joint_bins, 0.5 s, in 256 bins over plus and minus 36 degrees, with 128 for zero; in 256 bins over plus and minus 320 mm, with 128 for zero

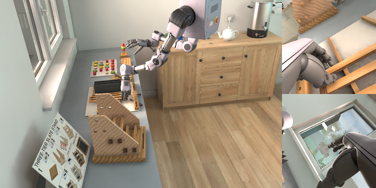R joints 15 -5 88 80 -59 -100, 597 -7 284, 64 57 -51, 2 66 75, 96, tips 15 -12 123, 26 105 124, 5 106 125, -16 106 122, -40 102 103. L joints 24 -5 41 -36 -89 144, 461 330 34, 11 9 -99, 64 -77 0, 18, tips 15 -30 125, 22 -63 125, 5 -63 125, -11 -40 66, -27 -38 60. Torso joints 608. Base. Camera -690 1691 1083, 51 -70 -50, -83 -56 -6

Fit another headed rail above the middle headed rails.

128 128 128 128 128 128 255 128 128 128 128 128 128 128 128 128 128 128 128 128 128 128 128 128 128 128 128 128 0 128 124 128 128 131 128 128 131 128 128 128 128 128 128 128 128 128 128 128
